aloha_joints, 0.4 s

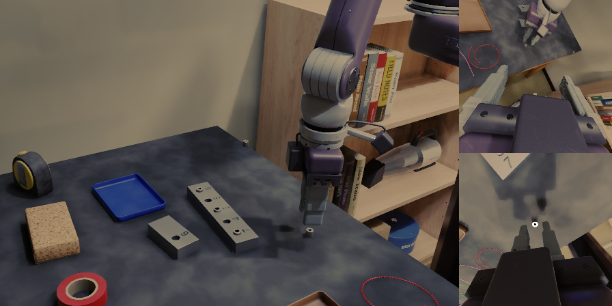R joints -9 58 17 78 0 28 51, 505 -121 868, -1 0 -100, -67 -74 1, 26. L joints 10 18 44 125 -66 -59 17, 363 64 1027, 42 -72 -55, -68 -65 34, 94. Torso joints 803. Camera 1071 253 1302, -63 -63 -46, -72 69 5
[0.171, 0.308, 0.765, 2.174, -1.153, -1.028, 0.296, 1.00, -0.151, 1.019, 0.288, 1.364, -0.005, 0.483, 0.887, 0.28, 0.803]

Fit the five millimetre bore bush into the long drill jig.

[0.172, 0.307, 0.765, 2.174, -1.154, -1.029, 0.295, 1.00, -0.158, 1.044, 0.292, 1.348, -0.003, 0.471, 0.892, 0.28, 0.803]
